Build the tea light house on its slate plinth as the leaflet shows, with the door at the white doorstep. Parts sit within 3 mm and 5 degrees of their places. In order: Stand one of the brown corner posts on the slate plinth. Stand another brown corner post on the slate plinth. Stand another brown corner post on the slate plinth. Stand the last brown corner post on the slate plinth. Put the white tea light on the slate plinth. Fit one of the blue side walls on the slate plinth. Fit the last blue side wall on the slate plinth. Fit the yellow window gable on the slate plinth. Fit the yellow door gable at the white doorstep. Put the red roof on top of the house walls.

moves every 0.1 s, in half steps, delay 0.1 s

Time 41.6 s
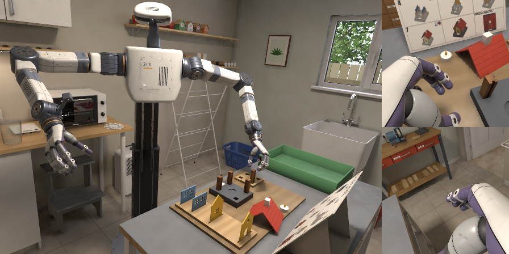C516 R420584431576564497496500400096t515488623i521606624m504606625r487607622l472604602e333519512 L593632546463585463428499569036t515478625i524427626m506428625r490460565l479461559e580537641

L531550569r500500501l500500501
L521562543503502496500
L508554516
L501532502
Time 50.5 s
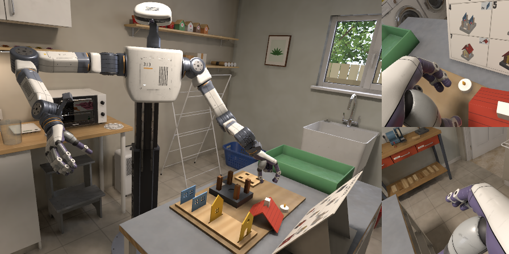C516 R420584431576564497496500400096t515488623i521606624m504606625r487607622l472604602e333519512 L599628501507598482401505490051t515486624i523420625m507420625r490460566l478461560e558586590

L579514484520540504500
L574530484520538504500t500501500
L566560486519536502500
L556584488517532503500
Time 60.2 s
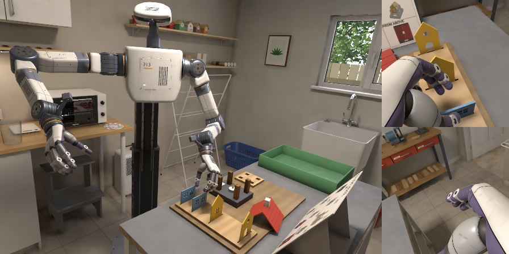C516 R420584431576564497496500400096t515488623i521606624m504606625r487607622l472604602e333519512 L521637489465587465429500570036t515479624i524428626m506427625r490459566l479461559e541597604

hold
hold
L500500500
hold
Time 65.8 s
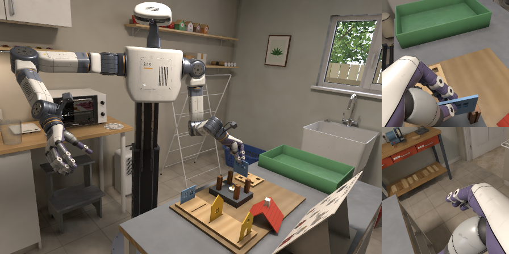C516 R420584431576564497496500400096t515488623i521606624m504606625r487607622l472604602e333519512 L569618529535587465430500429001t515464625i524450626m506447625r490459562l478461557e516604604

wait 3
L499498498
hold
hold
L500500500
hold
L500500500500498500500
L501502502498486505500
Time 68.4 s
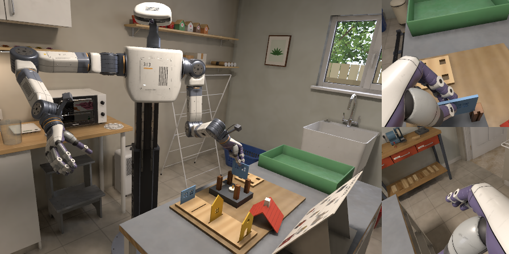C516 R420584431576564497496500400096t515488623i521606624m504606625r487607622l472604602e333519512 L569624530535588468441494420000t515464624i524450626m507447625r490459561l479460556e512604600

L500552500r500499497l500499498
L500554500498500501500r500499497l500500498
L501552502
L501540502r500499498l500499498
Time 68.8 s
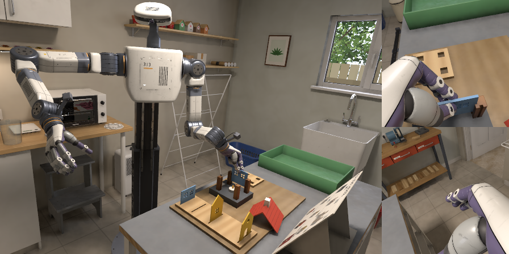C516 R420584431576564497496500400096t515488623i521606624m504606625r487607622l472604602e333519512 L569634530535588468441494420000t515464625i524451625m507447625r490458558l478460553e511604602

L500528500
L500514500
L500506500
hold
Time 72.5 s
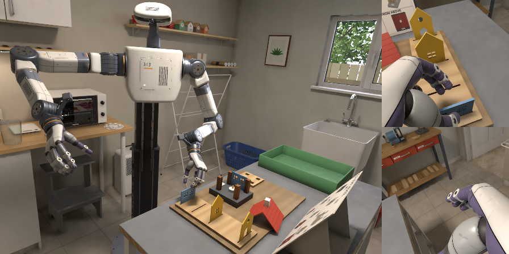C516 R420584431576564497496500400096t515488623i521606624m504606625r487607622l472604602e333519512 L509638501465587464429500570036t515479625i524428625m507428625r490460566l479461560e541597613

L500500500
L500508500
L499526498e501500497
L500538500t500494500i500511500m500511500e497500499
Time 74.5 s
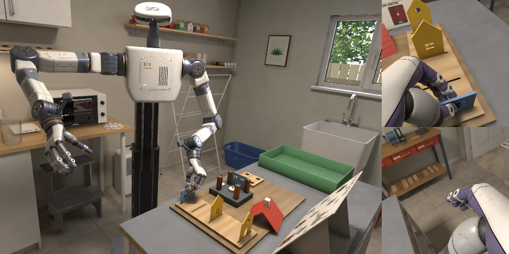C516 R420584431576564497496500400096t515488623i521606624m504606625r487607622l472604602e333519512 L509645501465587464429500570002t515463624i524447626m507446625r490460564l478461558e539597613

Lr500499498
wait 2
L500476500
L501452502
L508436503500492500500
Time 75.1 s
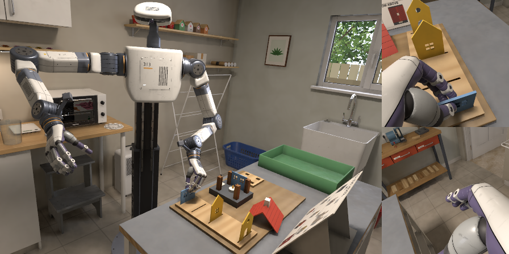C516 R420584431576564497496500400096t515488623i521606624m504606625r487607622l472604602e333519512 L509643501465586464429500570002t515463624i523447626m507446625r490459563l478460557e540597613

L519438506500482500500
L529452510500468500500e481508507
L537468511500462500500
L539480512500458500500
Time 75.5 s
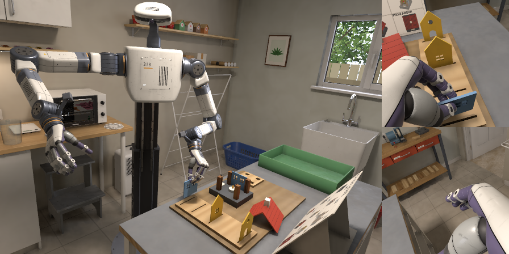C516 R420584431576564497496500400096t515488623i521606624m504606625r487607622l472604602e333519512 L513632502470587460420500560002t515463624i523447626m507446625r490459563l478460557e538598614

L540482514500456500500
L540482514500456500500
L540482514500456500500
L539482512500456500500e460512491
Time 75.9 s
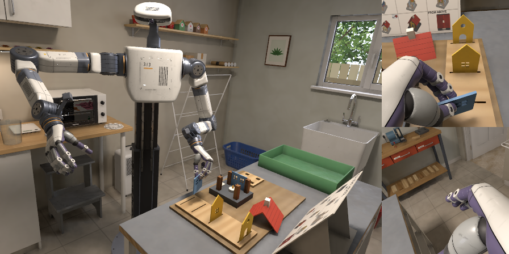C516 R420583431576564497496500400096t515488623i521606624m504606625r487607622l472604602e333519512 L521629504482586453407500536002t515463624i523447626m507446625r490459563l478460557e529600615

L539482512502456499500e462512485
L541482511502456499500e464510480
L541482511502456499500e463510478
L539482512500456500500e475508472
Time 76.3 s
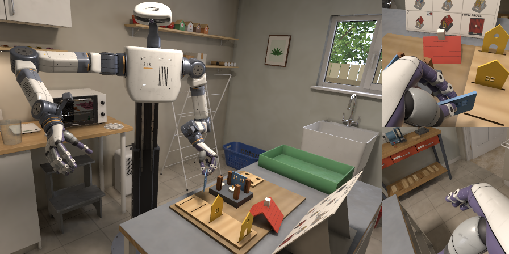C516 R420584431576564497496500400096t515488623i521606624m504606625r487607622l472604602e333519512 L529625507496587450400500508002t515463624i523447626m507446625r490459563l478460557e523602612

L539482512500456500500e497504466
L541482511499456498500e500504462
L540482509500456500500e491504462
L540482509500456500500
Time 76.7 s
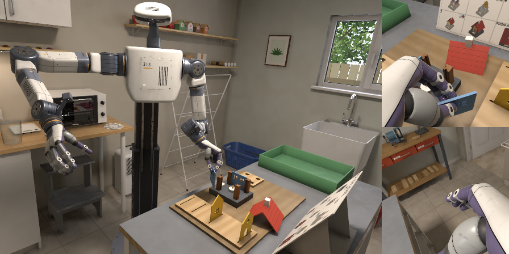C516 R420584431576564497496500400096t515488623i521606624m504606625r487607622l472604602e333519512 L537622509510586451402500480002t515463624i523447626m507446625r490459563l478460557e521603606

L540482509502456499500
L539482512502458499500
L540482509500458500500
L541482511500456500500e472500456
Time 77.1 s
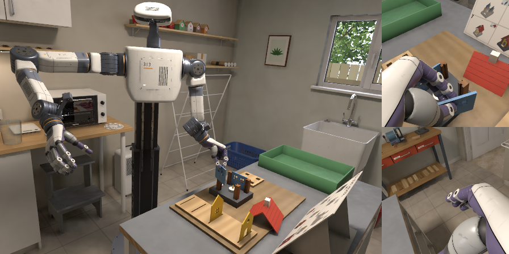C516 R420584431576564497496500400096t515488623i521606624m504606625r487607622l472604602e333519512 L545619512523587456411500454002t515463624i523447626m507446625r490459563l478460557e517604598

L540484509500456500500e473498453
L533498508502464499500
L527512505502472499500
L515514504500484500500
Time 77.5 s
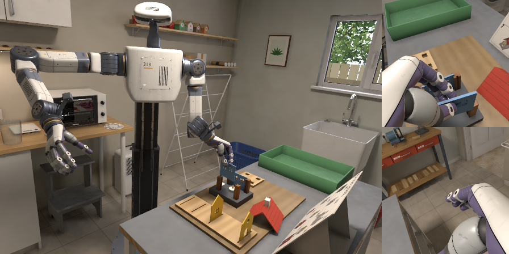C516 R420584431576564497496500400096t515488623i521606624m504606625r487607622l472604602e333519512 L552617514534587463426500432002t515463624i523447626m507446625r490459563l478460557e513603591

L508508503
hold
hold
hold
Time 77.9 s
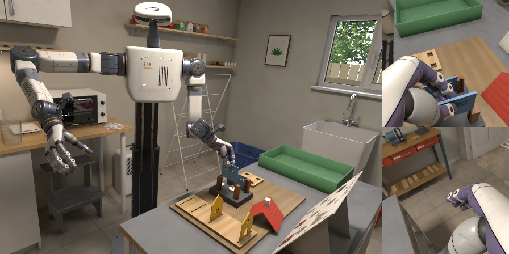C516 R420583431576564497496500400096t515488623i521606624m504606625r487607622l472604602e333519512 L554618514535587465430500429002t515463624i523447626m507446625r490459563l478460557e513603591

L500500500500498500500
L503502501499494503500
L503504501498494505500
L503508501
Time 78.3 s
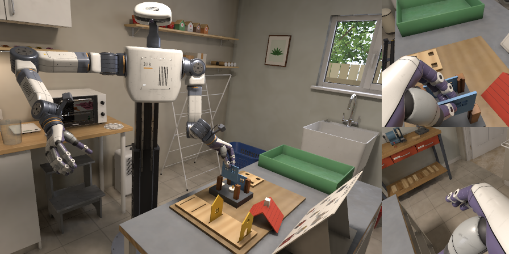C516 R420584431576564497496500400096t515488623i521606624m504606625r487607622l472604602e333519512 L554619514535587465432498427002t515463624i523447626m507446625r490459563l478460557e512603590

L500510500
L500512500
L500512500
L500512500
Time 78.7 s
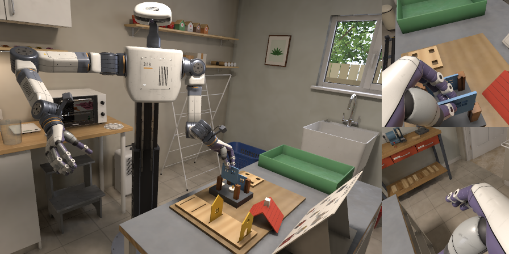C516 R420584431576564497496500400096t515488623i521606624m504606625r487607622l472604602e333519512 L554621514535587465432497427002t515463624i523447626m507446625r490459563l478460557e511603590

hold
L500504500
hold
hold
L500516500t501493498i500503499m499503499r500500499l501500499
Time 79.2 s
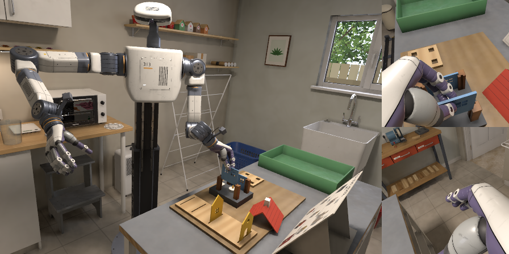C516 R420584431576564497496500400096t515488623i521606624m504606625r487607622l472604602e333519512 L554622514534587465432497427002t515463624i523447626m507446625r490459563l478460557e511603591

L500532500t501491497m499504498r500500497l501499498
L498548501i499504499m499505498
L500550500r500500497l500500498
L500554500i499505498r500499497l500500498e500502509
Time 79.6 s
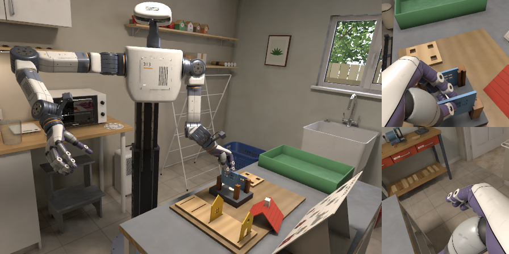C516 R420584431576564497496500400096t515488623i521606624m504606625r487607622l472604602e333519512 L554629514535587465432498427000t515462624i524447626m506447625r490459560l479459555e510604592

L500550500l500500498
L500542500
L500528500t501491497i499503499r499499498l500499498
L500514500
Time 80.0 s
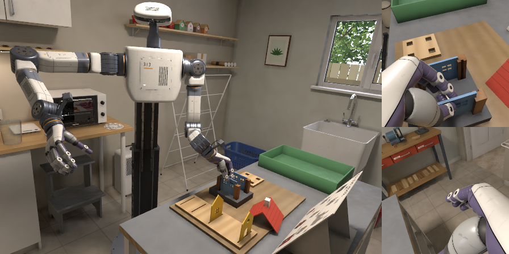C516 R420584431576564497496500400096t515488623i521606624m504606625r487607622l472604602e333519512 L554637514535587465432498427000t515462624i524448625m506447625r490458557l478459552e510604594

hold
hold
Lt501494498m500503499
L498494501t500498500i500501500m500501500
L493480508t500501500i500499500m500499500
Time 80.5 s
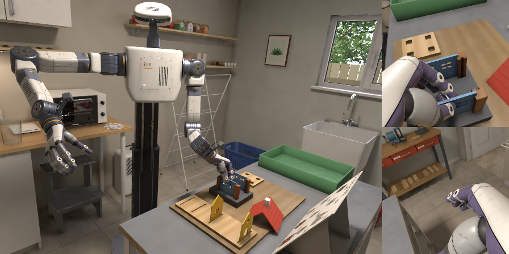C516 R420584431576564497496500400096t515488623i521606624m504606625r487607622l472604602e333519512 L554638514534587465432497427001t515463624i524447626m506447625r490458556l478458551e510604594

L486464511500502500500t500503500i500497500m500497500
L481460502497514499500t500505499i500494500m500495499
L481468489495526498500t500507500i500490500m500492500r500500503l501502502
L485482474493536495500t500503500i500493500r500501504l500501503e525500528
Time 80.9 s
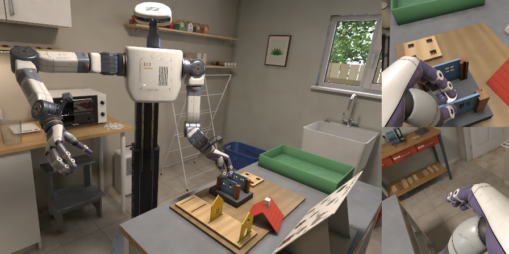C516 R420584431576564497496500400096t515488623i521606624m504606625r487607622l472604602e333519512 L551631514532586461427497432012t515468624i524441626m506441625r490458557l478459552e510604597

L488492466491540495500t500504501i500494500m500494501r500502507l501502506e535498527
L491498462491542495500t500503500i500496500m500495500r500500504e552496526
L491500462491542495500r500500503l500500503e563494525
L489498463491542495500r500500502l500500502e561492521
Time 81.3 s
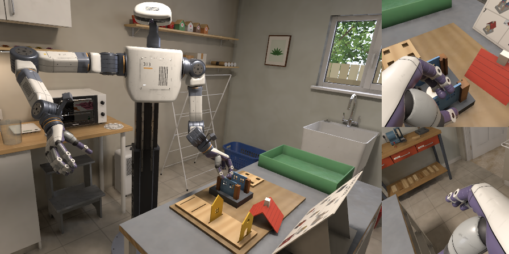C516 R420584431576564497496500400096t515488623i521606624m504606625r487607622l472604602e333519512 L549630507523583449411497454023t515472624i524434626m506434625r490459563l479461558e518604601

L489498463492540497500r500500502
L489498463492542497500r500500502e530494521
L491498462490542498500t500504500i500496500m500497500r500501501e527494520
L491498462490542498500r500501501e534490519
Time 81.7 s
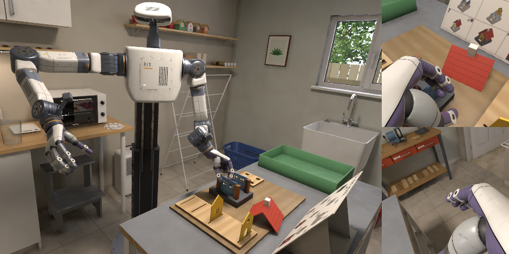C516 R420584431576564497496500400096t515488623i521606624m504606625r487607622l472604602e333519512 L546630500510580441402497479025t515473624i524433626m506433625r490459565l478461559e525602605

L492498461490540498500e545486514
L492498461490542498500
L492498461491542500500
L494498461489542501500
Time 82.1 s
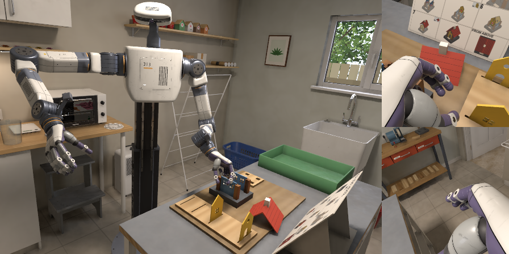C516 R420584431576564497496500400096t515488623i521606624m504606625r487607622l472604602e333519512 L544629492494576435400497506031t514476624i524430626m506431625r490460566l478461559e534600607

L492498460490542503500
L492498460490542503500
L492498460490542503500
L493498459490542503500
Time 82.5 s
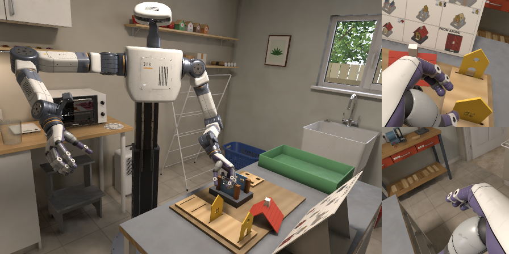C516 R420584431576564497496500400096t515488623i521606624m504606625r487607622l472604602e333519512 L542629485476572435405497532031t514476624i524430626m506431625r490460566l478461559e543596606

L493498459490542503500e565466478
L493498459490542503500
L493498459491542504500t501503500i500498500m500497500
L493498459491540504500
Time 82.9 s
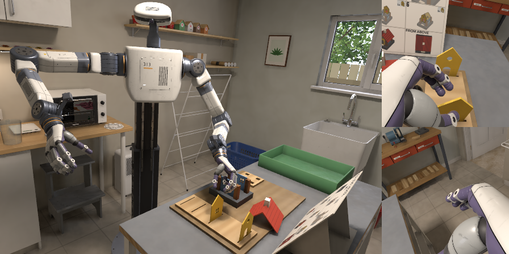C516 R420584431576564497496500400096t515488623i521606624m504606625r487607622l472604602e333519512 L539628477457567440418499557032t515477624i524430626m506430625r490460566l478461559e554589602

L494498461493538503500
L497498475494526501500
L501498488
L499500498500502500500
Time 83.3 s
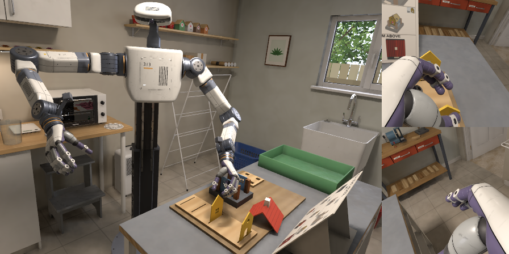C516 R420584431576565497496500400096t515488623i521606624m504606625r487607622l472604602e333519512 L538628472446565446429500570036t515479624i524428626m506428625r490460566l478461559e562583596

hold
hold
hold
L500518500
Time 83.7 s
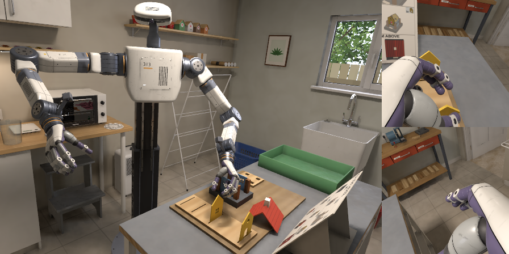C516 R420583431576564497496500400096t515488623i521606624m504606625r487607622l472604602e333519512 L538628472446565446429500570036t515479624i524428626m506428625r490460566l478461559e562583595

L500532500t500494501i500506500m500506500
L501542502t500489501m500511500
L500536500t500493500i500506500m500505500
L500524500t500494500i500506500m500505500
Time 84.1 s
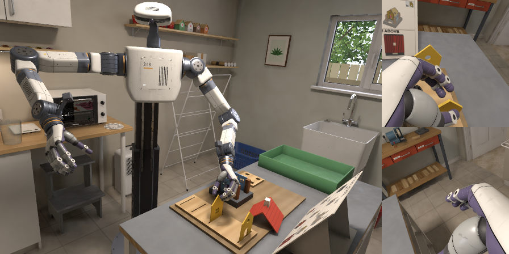C516 R420584431576564497496500400096t515488623i521606624m504606625r487607622l472604602e333519512 L538634472446565446429500570020t515470625i524434626m506436626r490460566l478461559e560585595

Lt500497499i499503499m500502499r500500499
Li500503500m500503500r500500501
Lt500497499i500502499m500502499r500500499
Lt499497500i500504500m500504500r500500501
Li500505500m500505500
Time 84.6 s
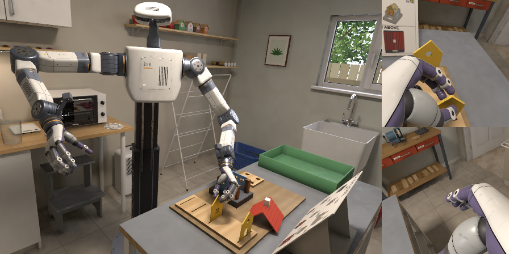C516 R420584431576564497496500400096t515488623i521606624m504606625r487607622l472604602e333519512 L538635472446565446429500570012t516467624i524439625m506439625r490460566l479461559e559586595

Lt500497500
Lt500496500i500505500m500505500
Li500505500m500505500
Lt500497500i500505500m500505500
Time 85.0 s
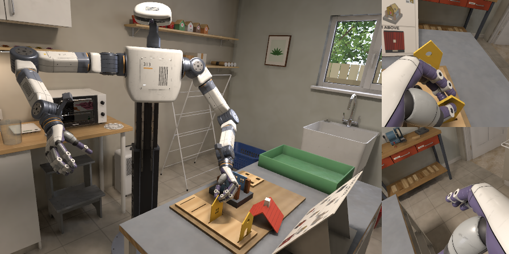C516 R420584431576564497496500400096t515488623i521606624m504606625r487607622l472604602e333519512 L538635472446565446429500570003t515463624i524445626m506445625r490460566l479461559e559586595

Lt500498499i499501499m500500499r500500499
Lm500500499r500500498l500500499
Lr500500497l500500498
Lt501497499i500501500m500502500
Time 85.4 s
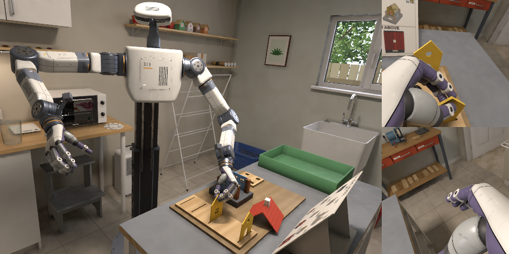C516 R420584431576564497496500400096t515488623i521606624m504606625r487607622l472604602e333519512 L538635472446565446429500570002t515463624i523446625m506446625r490460565l478461559e559586595

Lr500499498
hold
hold
L500478500
L501456502
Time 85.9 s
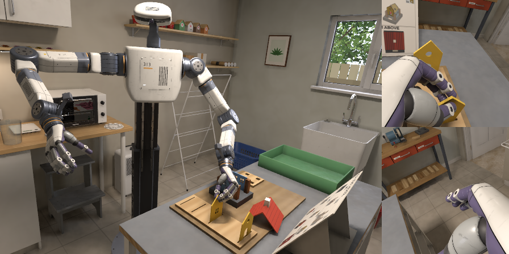C516 R420584431576564497496500400096t515488623i521606624m504606625r487607622l472604602e333519512 L538635472446565446429500570002t515463624i524446625m506446626r490459563l478461557e559586595

L507430505e537470509
L511420514
L525408528
L534408543
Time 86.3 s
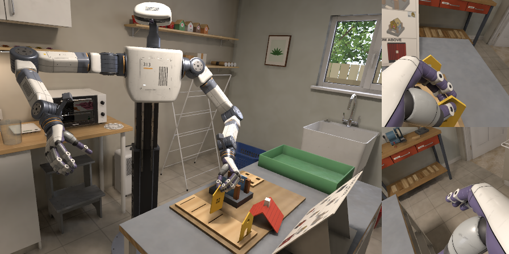C516 R420584431576564497496500400096t515488623i521606624m504606625r487607622l472604602e333519512 L540620474447565446429500570001t515463624i524446625m506446626r490459563l478461557e567579598

L548414559
L556430569
L564452578
L571472583
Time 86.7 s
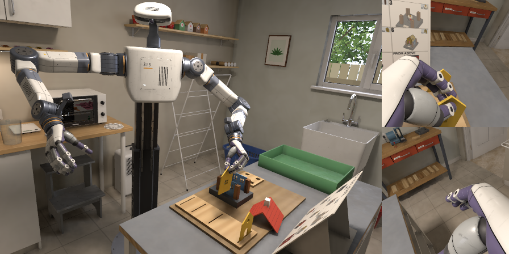C516 R420583431576564497496500400096t515488623i521606624m504606625r487607622l472604602e333519512 L550607486447565446429500570001t515463624i524446625m506446626r490459563l478461557e577566610

L576490588
L574496589
L575500590
L571502586
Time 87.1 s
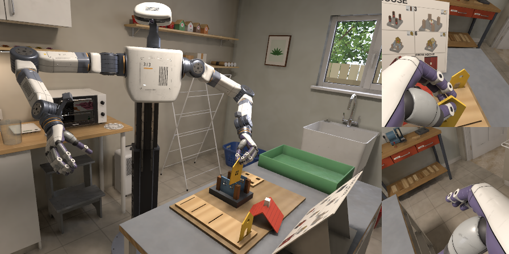C516 R420584431576564497496500400096t515488623i521606624m504606625r487607622l472604602e333519512 L564605503447565446429500570001t515463624i524446625m506446626r490459563l478461557e583550625

L554514565
L533526542
L515522517t499497500m500502499l501499499
L507512505
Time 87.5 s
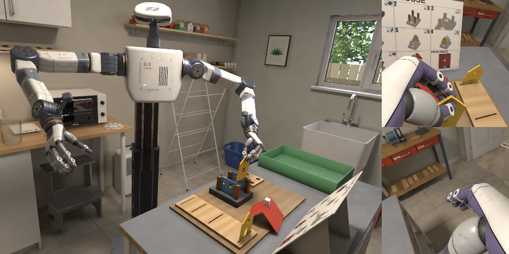C516 R420583431576564497496500400096t515488623i521606624m504606625r487607622l472604602e333519512 L571608513446565446429500570001t515463624i524446625m506446626r490459563l478461557e583543630

hold
hold
hold
L500500500499500498500
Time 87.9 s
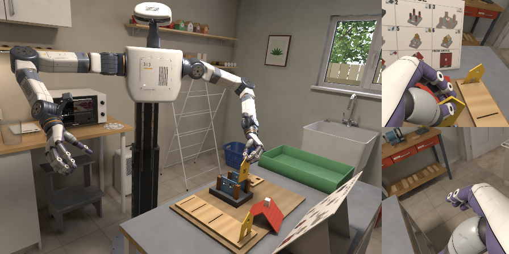C516 R420584431576564497496500400096t515488623i521606624m504606625r487607622l472604602e333519512 L572609513446565446429500570001t515462625i524446626m507446626r490459563l479460556e583543630

L499502498498498496500
L499502498497496495500
L500502500
L500502500496498497500
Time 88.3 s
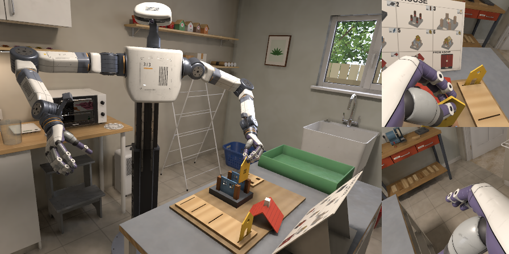C516 R420584431576564497496500400096t515488623i521606624m504606625r487607622l472604602e333519512 L572609512449565444428503569001t515462625i524446626m507446626r490459563l479460556e582546632

L500506500
L500510500
L502512499
L502512499
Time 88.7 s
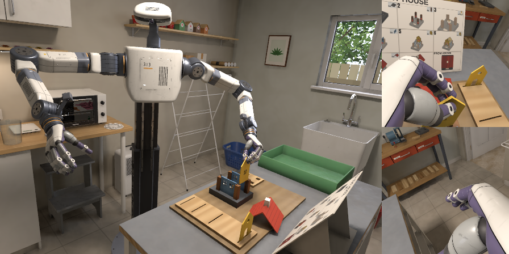C516 R420584431576564497496500400096t515488623i521606624m504606625r487607622l472604602e333519512 L572610513449565443428504569001t515462625i524446626m507446626r490459563l479460556e581549632

L500510500
L498508501
hold
L500502500
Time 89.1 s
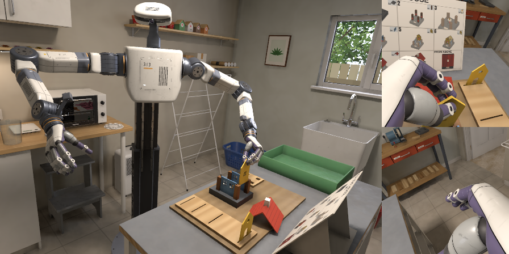C516 R420584431576564497496500400096t515488623i521606624m504606625r487607622l472604602e333519512 L572612512449565443428504569001t515462625i524446626m507446626r490459563l479460556e580550632

Lt501497499
hold
L500502500t501495498
L500516500t501492497i499503499m499504498r500500498l500500498
L500532500t501492497r500500497
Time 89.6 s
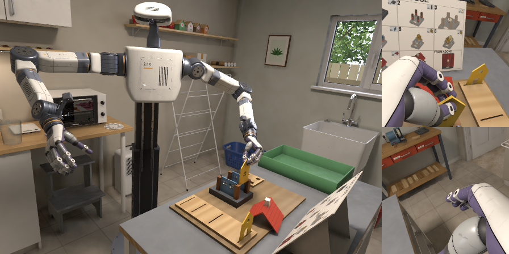C516 R420584431576564497496500400096t515488623i521606624m504606625r487607622l472604602e333519512 L572612512449565443428504569001t515462624i524446626m506446626r490459562l479460556e580551632

L500546500t501492498i499504499m500505498l500500498
L500550500r500499497l500499498
L500554500l500499498
L500552500500502500500r500499497l500499498
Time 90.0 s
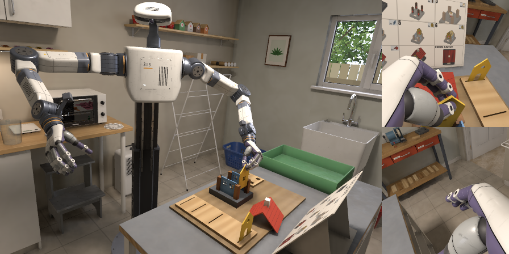C516 R420584431576564497496500400096t515488623i521606624m504606625r487607622l472604602e333519512 L572621512449565443428504569000t515461624i523446626m507447626r490458559l478459553e577557631

L500540500
L500530500
hold
L500506500
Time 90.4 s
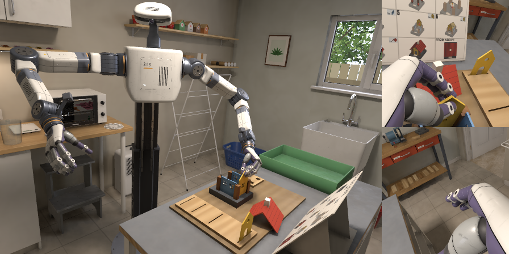C516 R420584431576564497496500400096t515488623i521606624m504606625r487607622l472604602e333519512 L572628512449565444428504570000t515461624i523446626m507447626r490458557l478459552e576561629

hold
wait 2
Lt500496499i500502500m499502499
L504496503t501500500i500500501m500501500
L513484514t500502500i500498500m500498500
